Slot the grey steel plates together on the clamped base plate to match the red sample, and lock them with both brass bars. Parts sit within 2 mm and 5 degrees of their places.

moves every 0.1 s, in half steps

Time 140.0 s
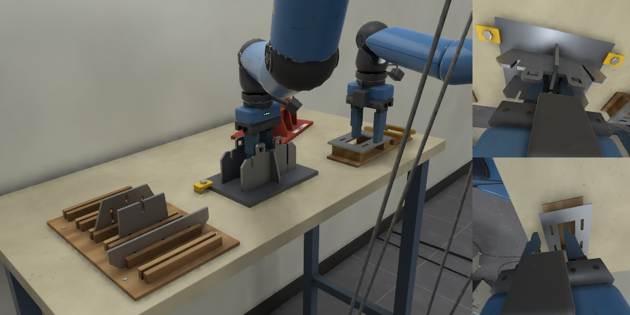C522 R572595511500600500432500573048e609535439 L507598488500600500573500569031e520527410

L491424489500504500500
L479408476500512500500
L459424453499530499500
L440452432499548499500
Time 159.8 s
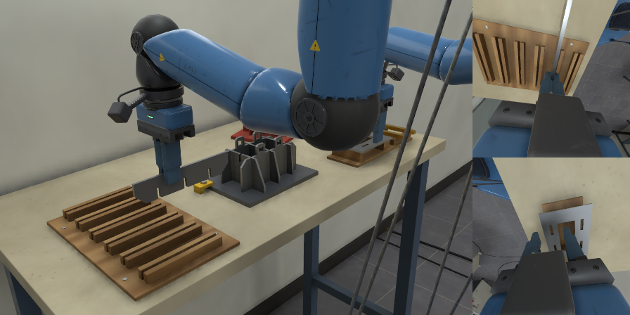C522 R572595511500600500432500573048e609535440 L469580431499600500568500427005e525535374

L560472597
L563478597
L563482600
L565486601
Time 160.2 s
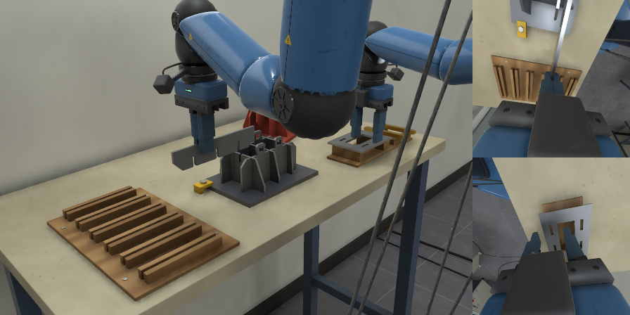C522 R572595511500600500432500573048e609535440 L482575452499600500568500427005e521535383

L565488601
L565492601
L563502600
L560512597
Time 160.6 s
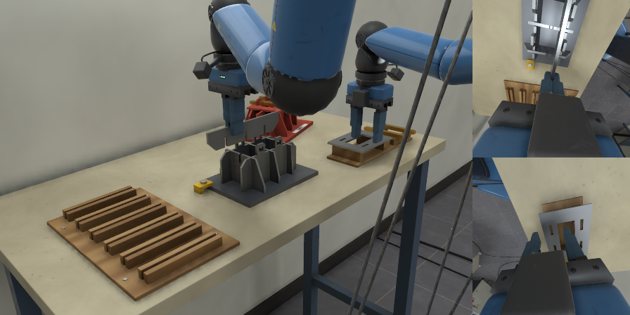C522 R572595511500600500432500573048e609535440 L496575474500600499568500427005e519532397

L550524580
L531536547
L514532521
hold
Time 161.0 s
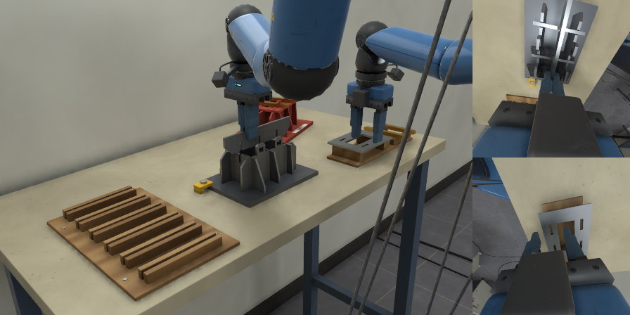C522 R572595511500600500432500573048e609535440 L502582483500600500568500427005e519529405

L500500500
hold
hold
L501502501
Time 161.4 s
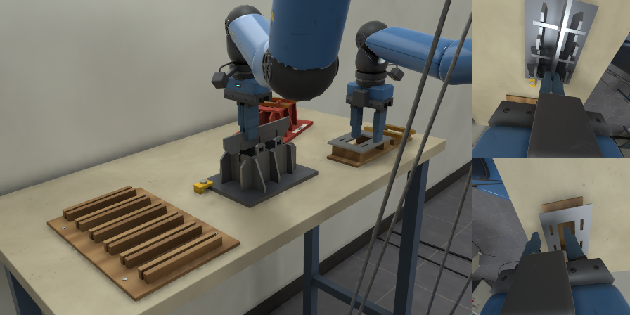C522 R572595511500600500432500573048e609535440 L502582483500600500568500427005e519529405

L500504500
L500506500
L500510500
L500520500
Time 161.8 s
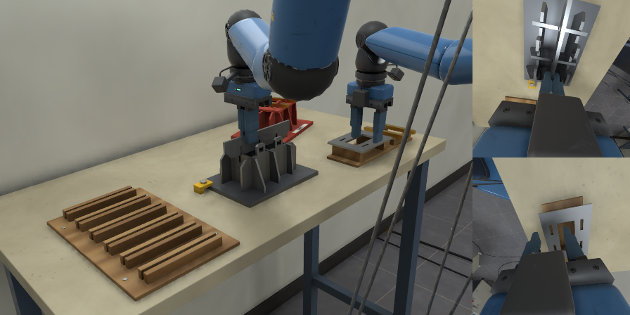C522 R572595511500600500432500573048e609535440 L502585483500600500568500427005e519529405

L500528500
L500532500
L500532500
L500526497
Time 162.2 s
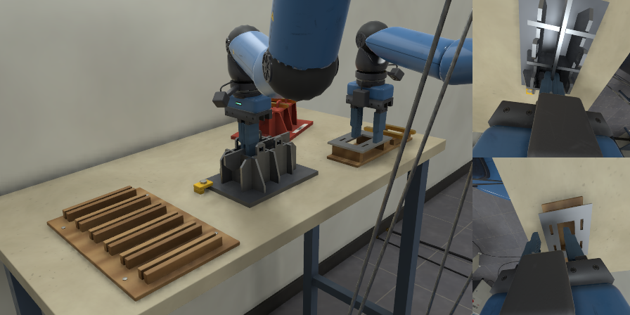C522 R572595511500600500432500573048e609535440 L502592483500600500568500427005e519529405

L501516499
L500506500
hold
hold
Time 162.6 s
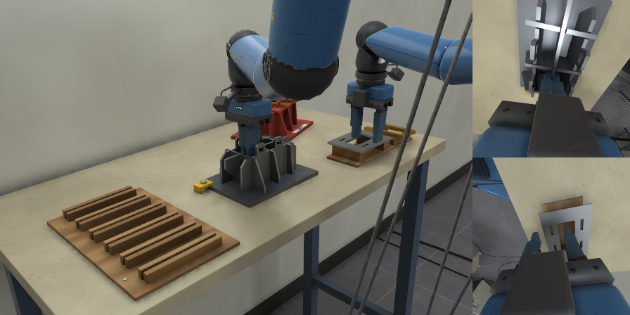C522 R572595511500600500432500573048e609535440 L502594483500600500568500427005e519529406

R503516503 L500500500500500500512
R504532504
R504530501
R500520500500500500460
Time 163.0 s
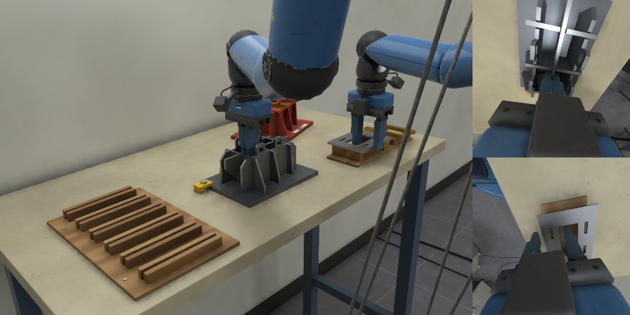C522 R573601511500600500432500573048e609535440 L502594484500600500568500427010e519529406

R500508500500500500460
R500502500500500500460
R500500500500500500460
R500500500500500500468
hold
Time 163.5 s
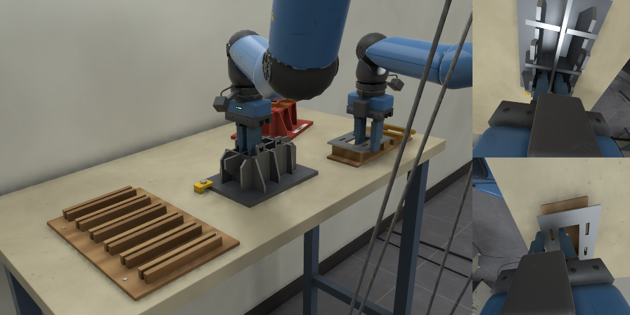C522 R573601511500600500432500573031e608535440 L502594483500600500568500427017e519529406

R497496497 L500496500
R485480492 L500474500
R470462486 L497454495500494500500
R440454471 L483450477500472500500
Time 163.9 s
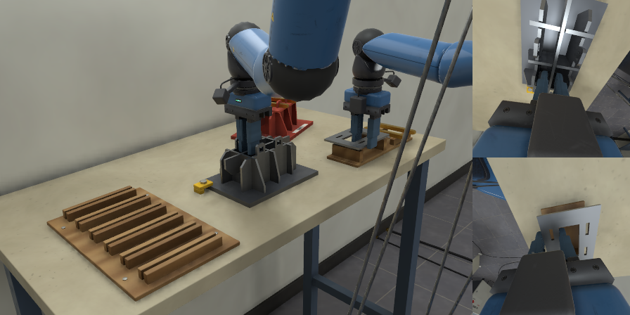C522 R569598510500600499432501573031e609535440 L501588483500600500569500428017e519529405

R411450455 L468458458500448500519
R397450447 L461466451500436500500
R394454448 L461470454500434500500
R395458449 L462472455500432500500
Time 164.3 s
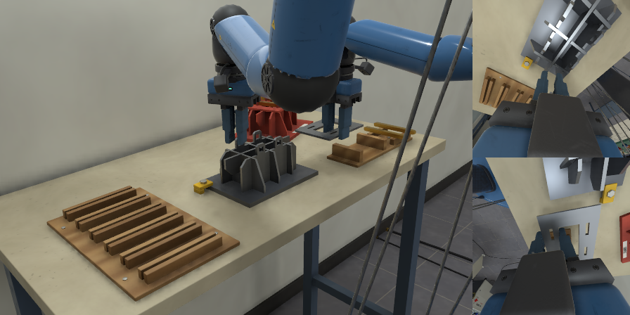C522 R549588499501600500432500573031e607535445 L494580474500600501594500465022e518531398

R394458450 L464474457500432500500
R393460449 L467474456497434500500
R394464448 L465474455497434500500
R394476445 L462472452500434500500
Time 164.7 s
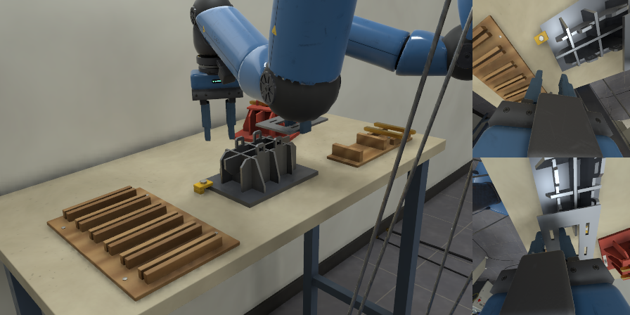C522 R525580487501600500432501573031e595535451 L486574464500600500599500516036e518533393

R397488447 L462474452500436500500
R426510463 L468478461500448500500
R458528481 L476482470500464500500
R484522494 L489490485499482501500
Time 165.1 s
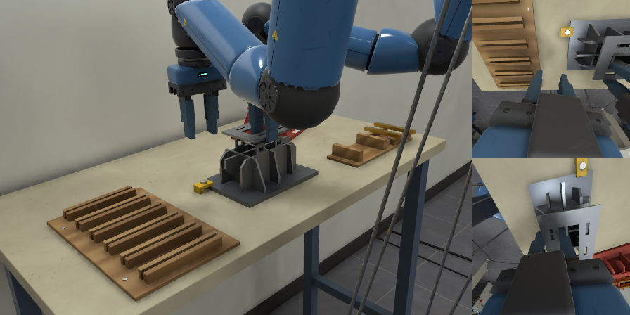C522 R509582478501600500432501573031e584533453 L478569455500600501585499553036e517534389

R497504500501500501500
L503498500
hold
R500498500
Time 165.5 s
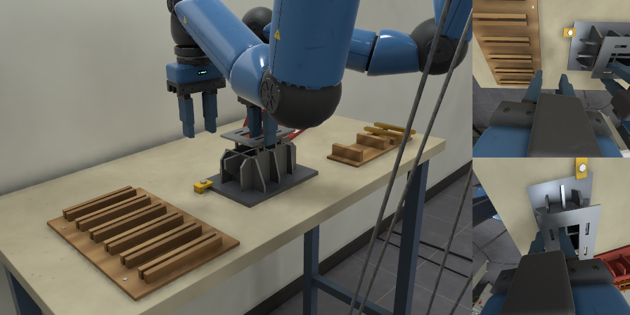C522 R509583479500600500432500573031e584533453 L478569455499600500583501555036e517534389

R503502500
R504504501503500500500
R503506500
R501506501501500501500
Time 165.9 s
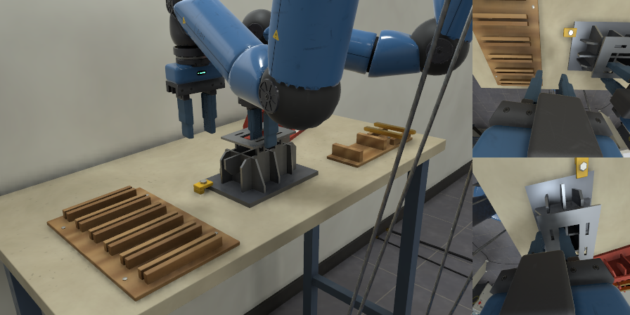C522 R509584479500600500432500573031e585533453 L478569455499600500584501555036e517534389

R501506501
R500504500
R501502499
hold
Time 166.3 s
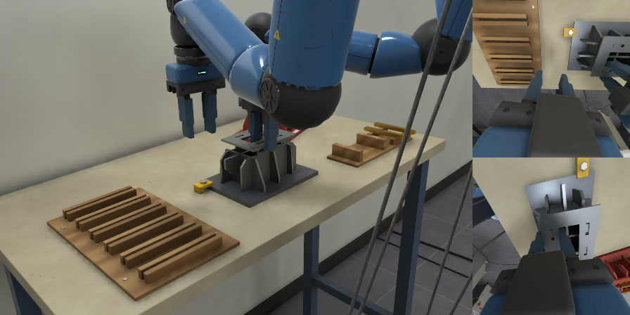C522 R509586479500600500432500573031e585533453 L478569455499600500584501555036e517534389

hold
R501500501
R501500501
R501510501
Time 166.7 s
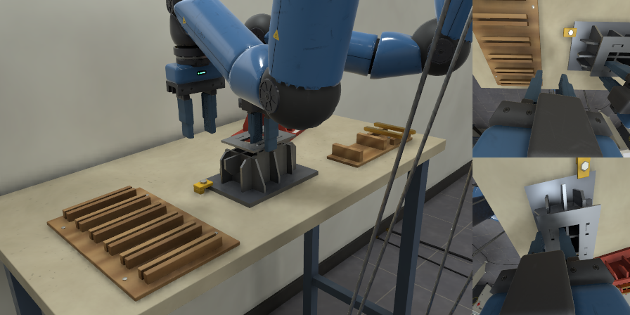C522 R509586479500600500431500573031e585533453 L478569455499600500584501555036e517534389

R501520501
R501518501
R501512501
R501506501
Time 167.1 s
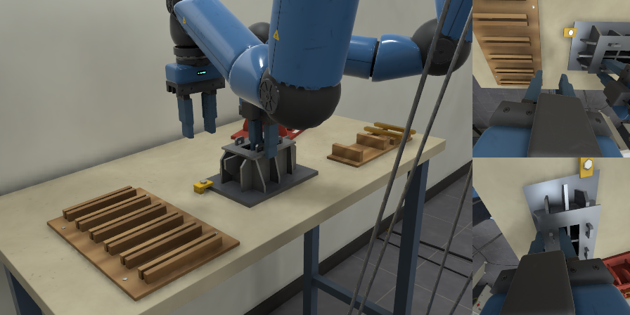C522 R509590479500600500431500573031e585533453 L478569455499600500584501555036e517534389

hold
hold
R501502501500500500510
R501502501500500500508
hold
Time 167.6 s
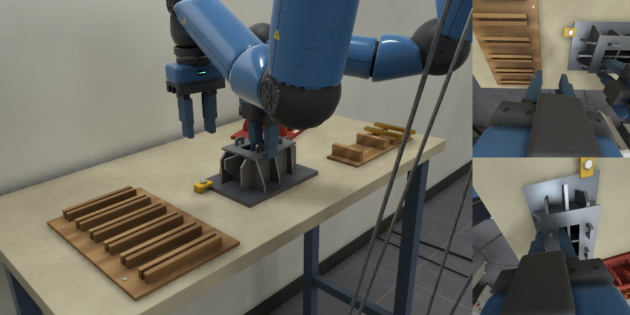C522 R509590479500600500431500573034e585533453 L478569455499600500584501555036e517534389

hold
hold
L500500500
R501486499
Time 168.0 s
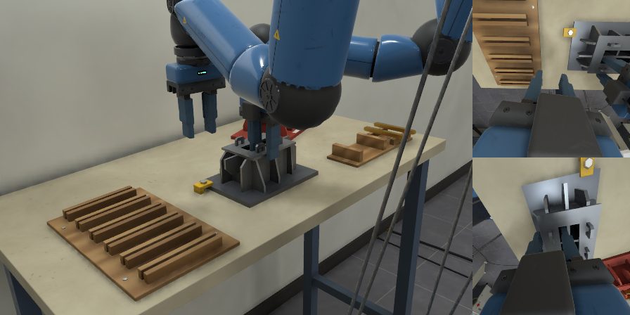C522 R509591479500600500431500573039e585533453 L478569455499600500584501555036e517534389

R501464499
R522454512
R557456532500502500500
R588472549500514500494
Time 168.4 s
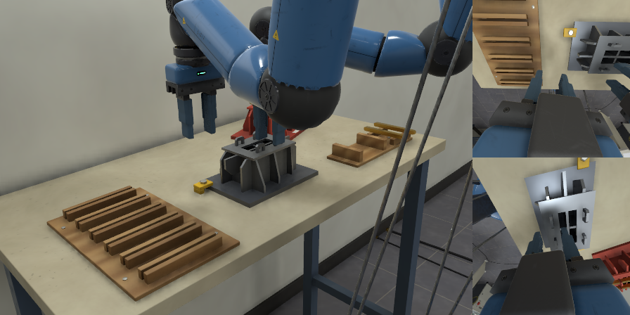C522 R515582482500600500432499573039e589534453 L478569455499600500584500555036e517534389

R601492556500532500500
R602508557500544500500
R602516557501550499500
R602518557500556497500
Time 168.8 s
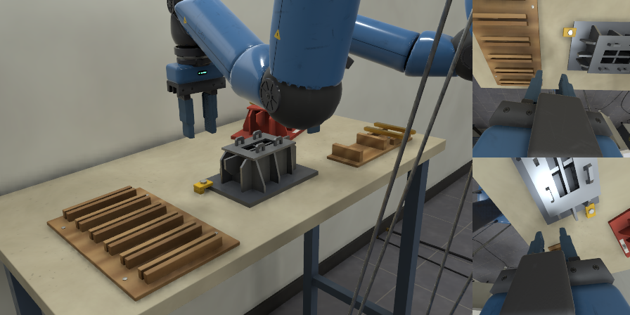C522 R537582495499600500457499590033e602535449 L478569455499600500584501555036e517534389

R601520556500560497500
R601522556501560499500
R602524557501562499500
R602522557501562499500
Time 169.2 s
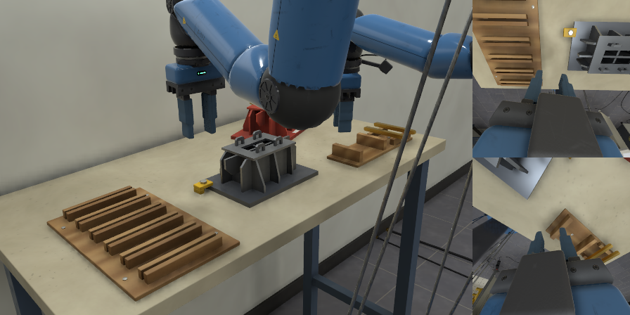C522 R559587507499600500501500600033e607535444 L478569455499600500584500555036e517534389

R602522557501562499500
R601524556501560499500
R601524556500558497500
R599524557500556497500
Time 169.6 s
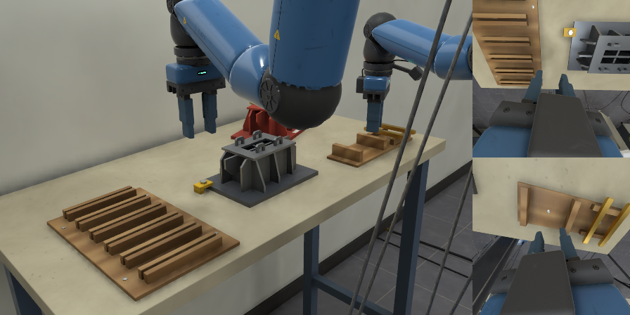C522 R581592519500600500544501590033e606535444 L478569455499600500584500555036e517534389

R599526557501552499500
R586526548501544499500
R564522533501532499500
R538514521501518499500
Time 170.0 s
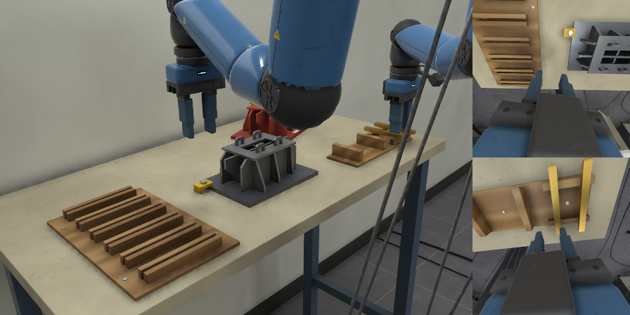C522 R598597530499600500571501571033e605535450 L478569455499600500584501555036e517534389

R516506506
hold
R500500500
hold
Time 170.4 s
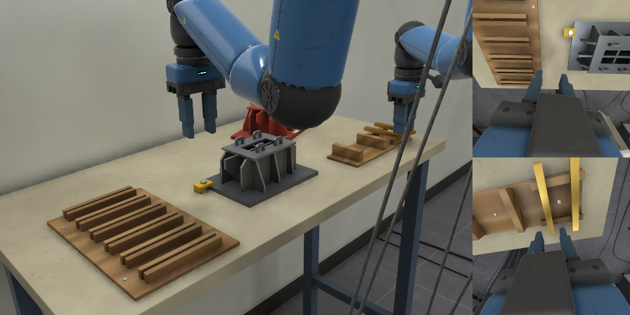C522 R600598531500600500573500569033e605535451 L478569455499600500584501555036e517534389

R500508503
R500518503
R500522503501502499500
R499518501
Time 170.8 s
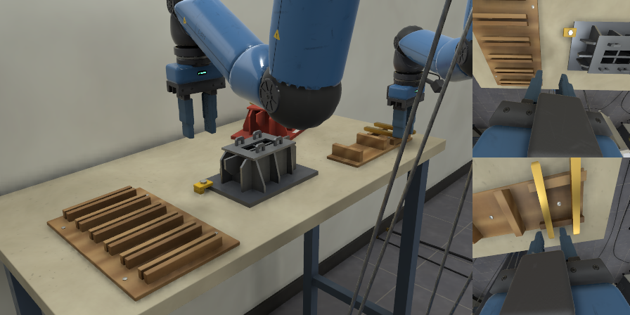C522 R600601531501600500573499568033e605535451 L478569455499600500584501555036e517534389

R500510500500500500466
hold
hold
hold
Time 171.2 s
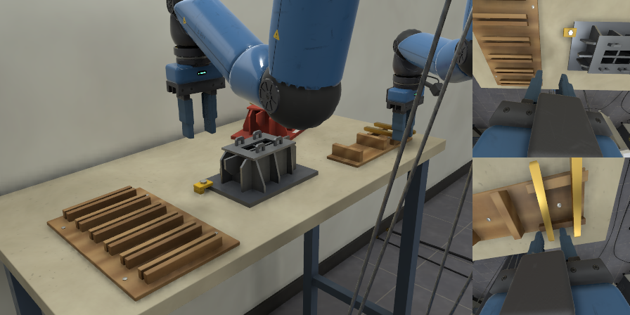C522 R600603531501600500573499568031e605535452 L478569455499600500584501555036e517534389

hold
hold
hold
hold
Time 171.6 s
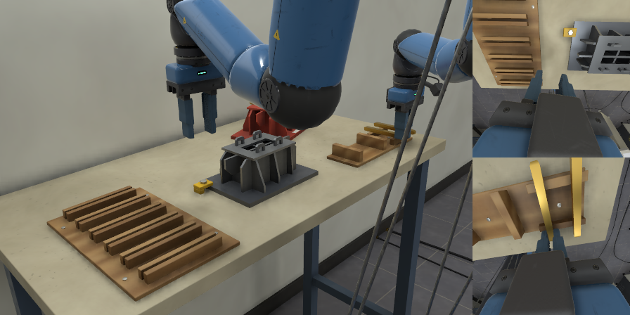C522 R600603531501600500573499568011e605535452 L478569455499600500584501555036e517534389

R494492492
R482476478
R461468457
R437468430
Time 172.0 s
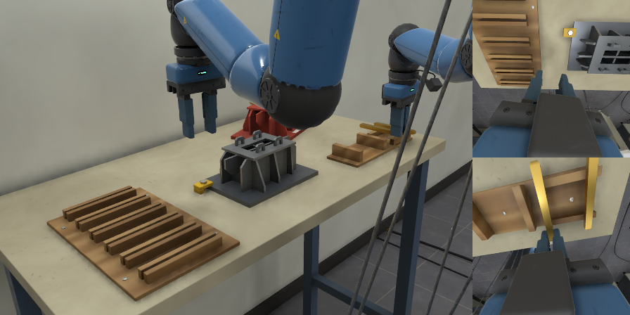C522 R594598524501600500573499568011e605535447 L478569455499600500584501555036e517534389

R422470413
R419474408
R417478407
R417478407
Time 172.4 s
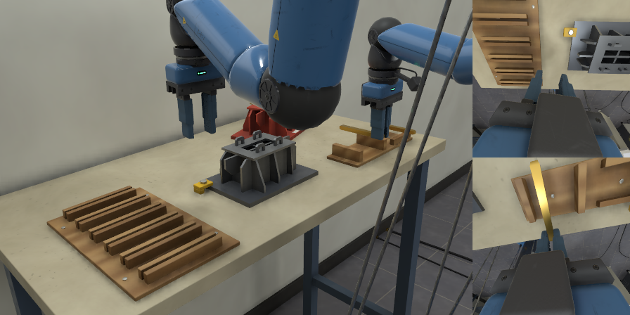C522 R576592504502600501573498568011e611534434 L478569455499600500584501555036e517534389

R419478408
R417478409
R416478408
R416480405
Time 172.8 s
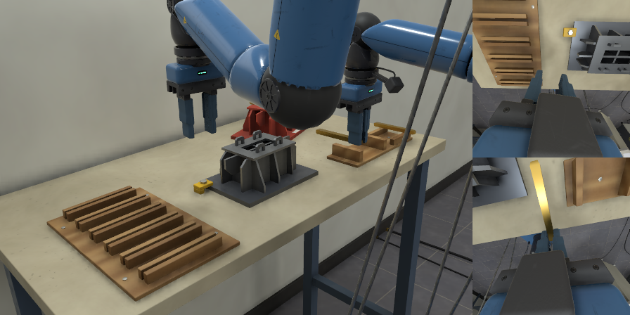C522 R558587484501600501573498568011e620533434 L478569455499600500584501555036e517534389

R416480405
R414482407
R414484407
R416490408
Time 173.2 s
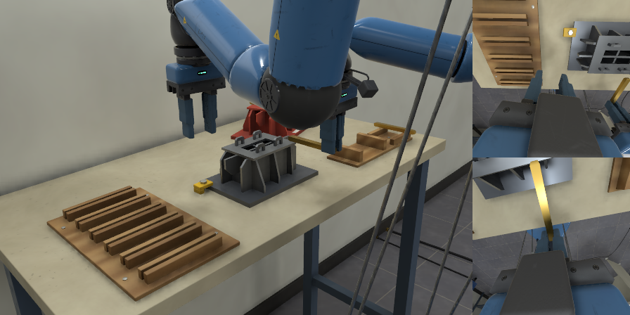C522 R540584463501600501573498568011e618534443 L478569455499600500584501555036e517534389

R428500422
R450516445
R471520469
hold
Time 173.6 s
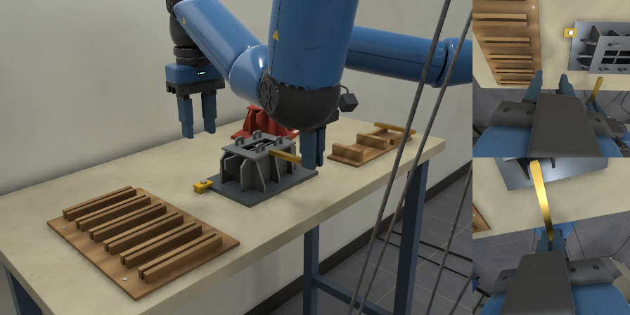C522 R531587452501600501573499568011e610535446 L478569455499600500584501555036e517534389

hold
hold
R500500500
R497500500
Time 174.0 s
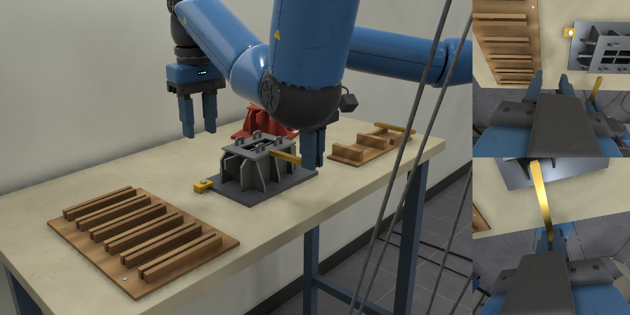C522 R531587453501600500573499568011e610535446 L478569455499600500584501555036e517534389

R495500506
R489498515
R485500516500500503500
R484502518
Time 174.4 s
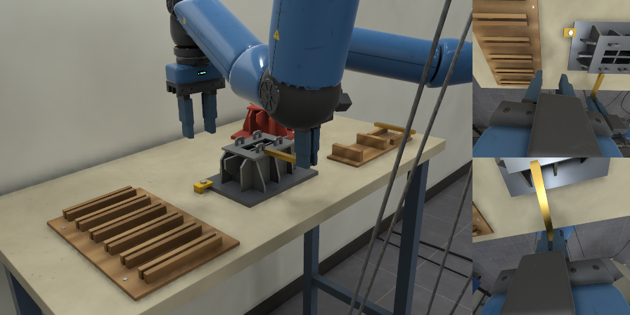C522 R528587455500600500573500568011e608535446 L478569455499600500584501555036e517534389

R484500518
R484498518
R491498510
R497500503
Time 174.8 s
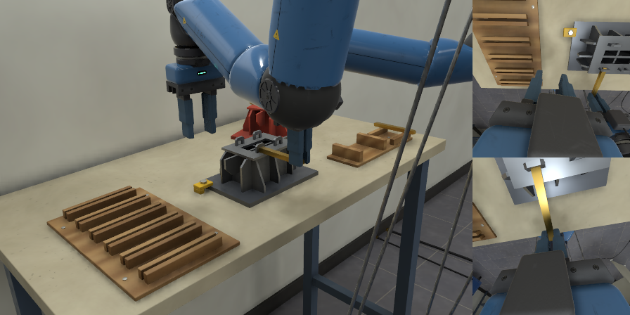C522 R526587458500600500573500568011e605535446 L478569455499600500584501555036e517534389

hold
hold
hold
hold
R487498515
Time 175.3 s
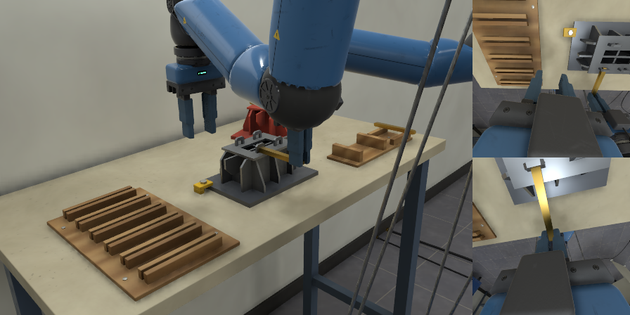C522 R526587458500600500573500568011e605535446 L478569455499600500584501555036e517534389

R473498530
R464498537
R464500540
R468500536
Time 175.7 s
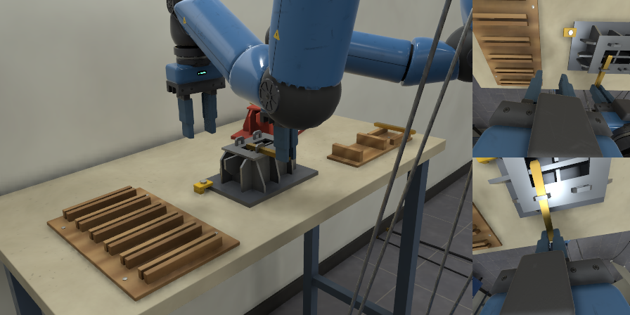C522 R519587466500600500573500568011e597535448 L478569455499600500584501555036e517534389

R473498530
R475498528
R475498528
R480500522
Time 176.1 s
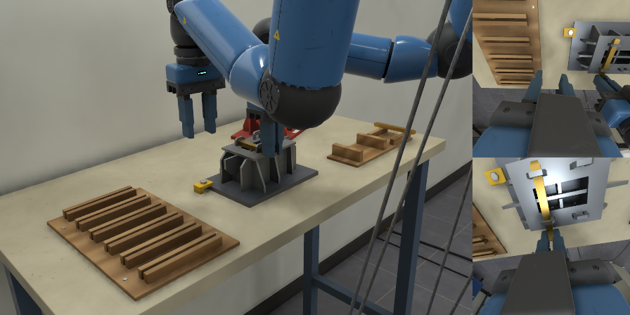C522 R513587472500600500573500568011e590534451 L478569455499600500584501555036e517534389

R485500516
hold
hold
hold
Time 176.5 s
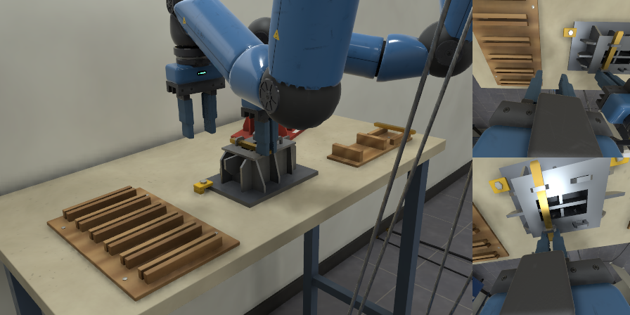C522 R511587474500600500573500568011e587533452 L478569455499600500584501555036e517534389

R500500500500500500516
hold
hold
hold
hold
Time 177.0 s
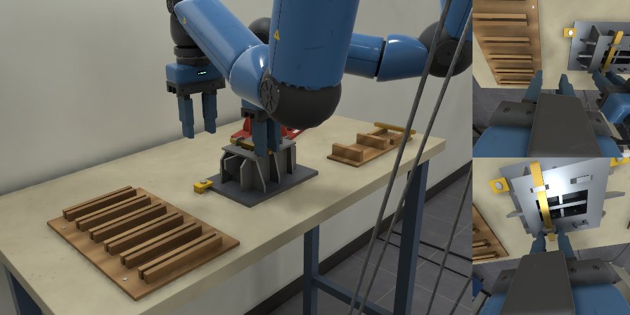C522 R511587474500600500573500568027e587533452 L478569455499600500584501555036e517534389

hold
R504486501
R509462505
R534460522
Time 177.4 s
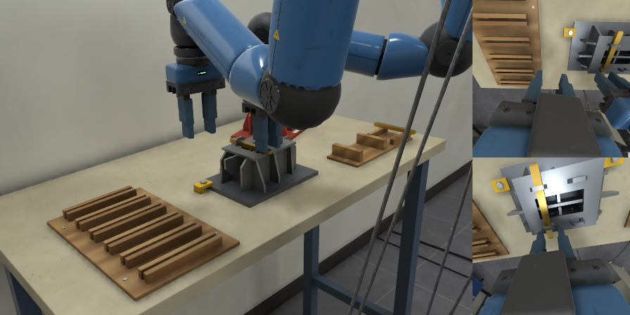C522 R511584475499600500573500568027e588534452 L478569455499600500584501555036e517534389

R573480547
R601500564500500497507
R608510568
R608516568500498500500
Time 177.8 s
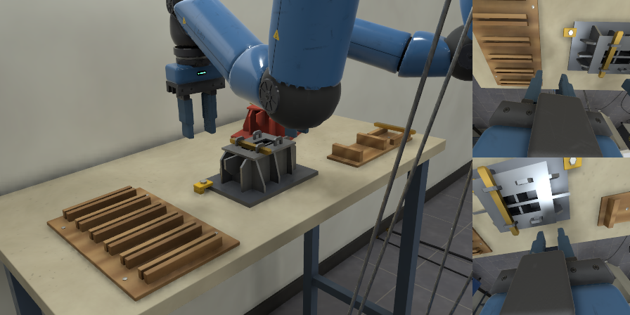C522 R530582487500600500573500568027e600535449 L478569455499600500584500555036e517534389

R606520568
R606522568
R606522568
R604522570
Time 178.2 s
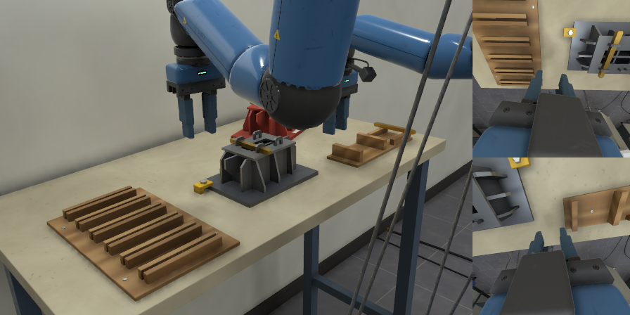C522 R553586503499600499572501569034e607535444 L478569455499600500584500555036e517534389

R606522568
R607522569
R607524569
R607522569
